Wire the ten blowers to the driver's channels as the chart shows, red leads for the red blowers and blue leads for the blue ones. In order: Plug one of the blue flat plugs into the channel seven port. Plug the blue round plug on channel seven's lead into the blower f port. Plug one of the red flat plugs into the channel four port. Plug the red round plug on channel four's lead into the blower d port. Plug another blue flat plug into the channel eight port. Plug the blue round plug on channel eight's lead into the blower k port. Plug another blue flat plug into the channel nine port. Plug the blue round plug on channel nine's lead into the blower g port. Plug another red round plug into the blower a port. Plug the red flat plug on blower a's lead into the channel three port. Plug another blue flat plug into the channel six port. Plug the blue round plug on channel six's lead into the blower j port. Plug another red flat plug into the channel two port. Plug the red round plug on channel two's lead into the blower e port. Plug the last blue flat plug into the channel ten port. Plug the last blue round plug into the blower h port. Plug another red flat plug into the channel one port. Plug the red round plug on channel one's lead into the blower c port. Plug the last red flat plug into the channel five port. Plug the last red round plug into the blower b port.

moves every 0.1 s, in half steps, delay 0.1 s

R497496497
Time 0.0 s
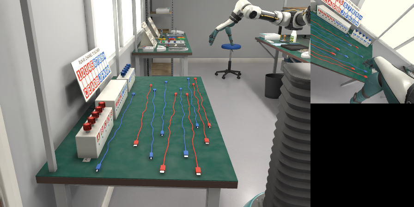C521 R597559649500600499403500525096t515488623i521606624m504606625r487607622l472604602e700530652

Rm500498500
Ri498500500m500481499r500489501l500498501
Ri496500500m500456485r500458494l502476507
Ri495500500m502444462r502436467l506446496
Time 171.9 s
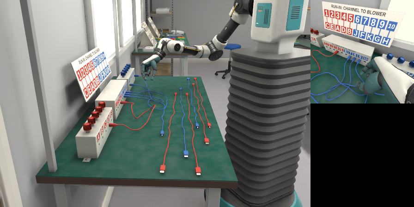C521 R493600617500586450400499500009t515530624i516565626m506544574r490540566l478539559e592573671

hold
hold
R500496497500500500500
hold
B502505500
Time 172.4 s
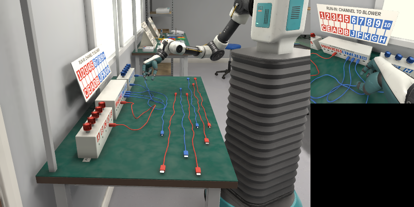C521 R494600617497585447400499504009t515530624i516564626m506544574r490540566l478539559e594574672

B504513500
B507522500
B510531500
B513539500
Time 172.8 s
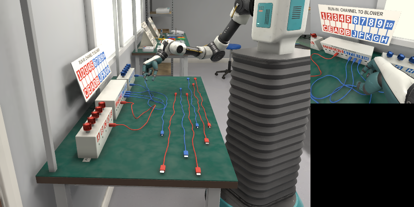C521 R494600612497585447400499504009t515530624i516564626m506544574r490540566l478539559e595574667

B516546500
B518552500
B520558499
B521562499
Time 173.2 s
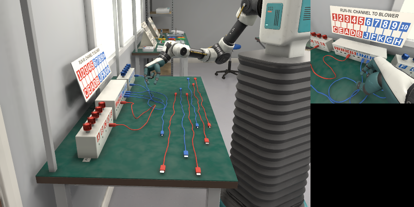C521 R497600592497585447400499504009t515530624i516564626m506544574r490540566l478539559e597574647

B522564500
R501498498 B522566500
B522566500
B521565500
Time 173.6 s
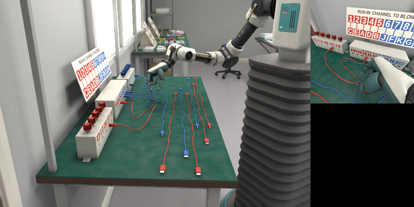C521 R501600563497585447400499505009t515530624i516564626m506544574r490540566l478539559e601574618

B521562500
B520559499
B518555499
B516548500
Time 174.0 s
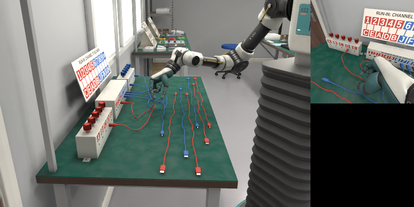C521 R505600535497585447400499505009t515530624i516564626m506544574r490540566l478539559e605573590

B514541500
B511534500
B508526500
B506517500
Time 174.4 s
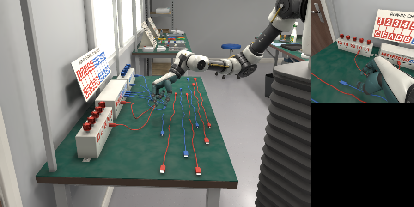C521 R508600516497585448400500505009t515530624i516564626m506544574r490540566l478539559e608573571

B503507500
hold
hold
R503496500
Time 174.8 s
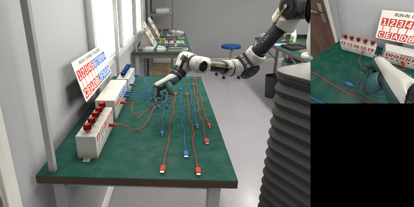C521 R508600511497585447400499505009t515530624i516564626m506544574r490540566l478539559e608573567

hold
hold
hold
hold
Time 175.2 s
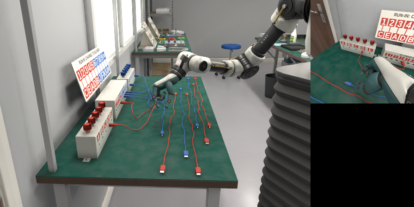C521 R508600511497585447400499505009t515530624i516564626m506544574r490540566l478539559e609574566

hold
R500512487
R500526472
R501542459500502500500
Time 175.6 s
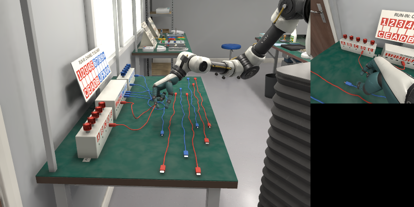C521 R508601511497585447400499505009t515530624i516564626m506544574r490540566l478539559e609574565

R499552457
R498558462500502500500
R497558469
R501552480
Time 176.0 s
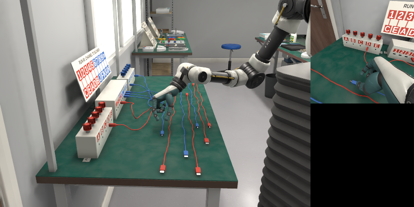C521 R508612502497585447400500506009t515530624i516564626m506544574r490540566l478539559e611581551

R502542491
R503530497
R501516498
R501506498
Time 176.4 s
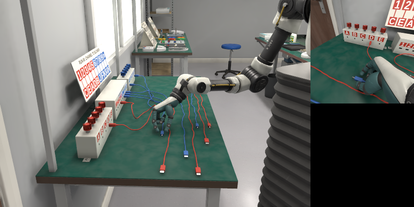C521 R507622500497585447400500506009t515530624i516564626m506544574r490540566l478539559e612584545

hold
hold
Rt499500500
R501498498t499505500i500494500
hold
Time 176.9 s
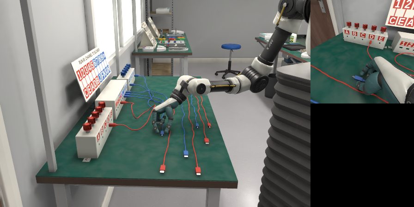C521 R507623500497585447400500506009t516529624i516564626m506544574r490540566l478539559e612584545

Ri500493500
Rt500506500i501493500
Rt499506500i501493500
Rt499503499i500497499
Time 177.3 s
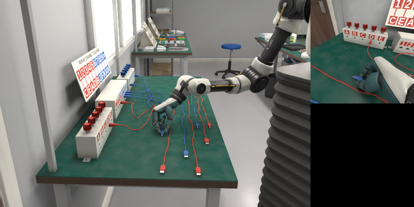C521 R507623500497585447400500506003t516533625i516557627m506544574r490540566l478539559e612584545

Rt500507497i501492497m500500499
Rt500513495i502487494m500500497r500500497l501501498
Rt501517494i503484493
Ri503486494m500500497l501501497
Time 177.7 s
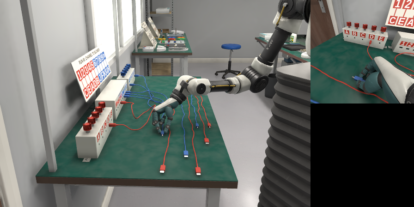C521 R507623500497585447400500506001t516533625i516555625m506544573r490540564l479539558e612584545

Rt501516495m500500497r500500497
R501498498t500511497i501490497m500500497l500500498
Rt500510497i500492497m500500497r500500497l500500498
R501496498m500500497r499500497l500500498
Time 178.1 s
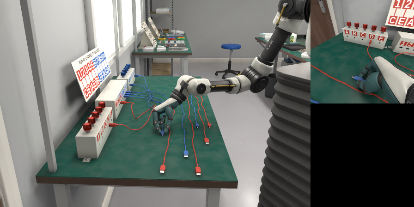C521 R507623500497585447400500506001t516534624i516556626m506544569r491540561l479540555e612584545

R501488498t501511497i502489497m500500497l500501498
R501476498m500500497r500501497l500501498
R502458501500502500500t501511497i502489496m500500497r500501498l500501498
R501444508500506500500m500500497l500501498
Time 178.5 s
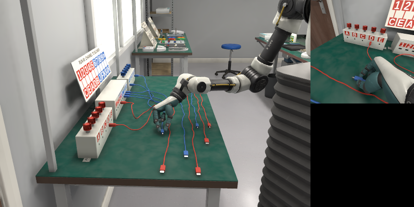C521 R507620500497585447400500506001t516534624i516556626m506544565r490541558l478541553e612584545

R500436531500516500500m500501498r500501499
R498436556500526500500
R498448571500534500500
R498466577500536500500r499501499
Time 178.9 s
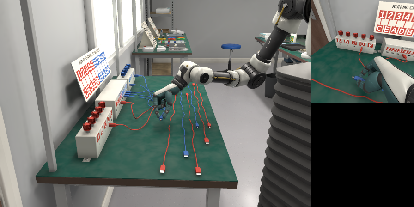C521 R507607508489585448402500520001t516534624i516556626m506545563r490542557l478542551e612581553

R497478578500538500500t502514496i502487495
R496484577500538500500t501512496i501489496
R496488577501540498500
R496492577501540498500t501512496i502488496r500501500
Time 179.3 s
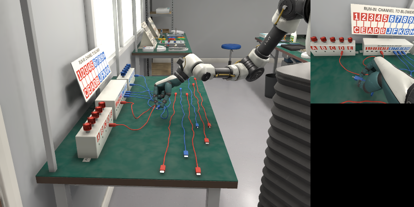C521 R505604526475585453412500547001t516534624i516556626m506545563r490542556l478542551e614576565

R496492577502540501500
R496492577502538501500t501511497i502489496
R496492577500538500500
R496490577501540498500
